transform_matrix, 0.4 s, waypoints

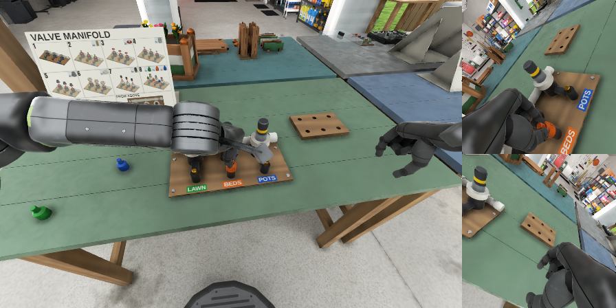R 363 -403 123, 0 0 -100, 100 0 0, 29, tips 14 16 124, 15 77 126, 7 43 74, -10 40 66, -22 39 60. L 440 -48 75, 6 -2 -100, -87 48 -6, 1, tips 15 -33 124, 16 -55 126, 7 -44 66, -10 -41 60, -21 -41 53. Base. Head -6 41. Camera 137 -11 442, 66 -7 -75, -10 -100 1
right matrix: 0.005 1.000 -0.002 0.363 1.000 -0.005 0.003 -0.403 0.003 -0.002 -1.000 0.123; gripper: 0.029; thumb: 0.014 0.016 0.124; index: 0.015 0.077 0.126; middle: 0.007 0.043 0.074; ring: -0.010 0.040 0.066; little: -0.022 0.039 0.060
left matrix: -0.484 -0.873 0.055 0.440 -0.875 0.484 -0.016 -0.048 -0.013 -0.056 -0.998 0.075; gripper: 0.001; thumb: 0.015 -0.033 0.124; index: 0.016 -0.055 0.126; middle: 0.007 -0.044 0.066; ring: -0.010 -0.041 0.060; little: -0.021 -0.041 0.053
base: 0.000 0.000 0.000
head: -0.100 0.720

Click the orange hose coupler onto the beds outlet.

right index: 0.015 0.077 0.125; middle: 0.007 0.044 0.074; little: -0.021 0.039 0.060
left matrix: -0.485 -0.873 0.056 0.441 -0.875 0.484 -0.016 -0.047 -0.013 -0.057 -0.998 0.078; gripper: 0.000; thumb: 0.016 -0.046 0.120; index: 0.018 -0.043 0.121; middle: 0.007 -0.045 0.065; ring: -0.010 -0.042 0.059
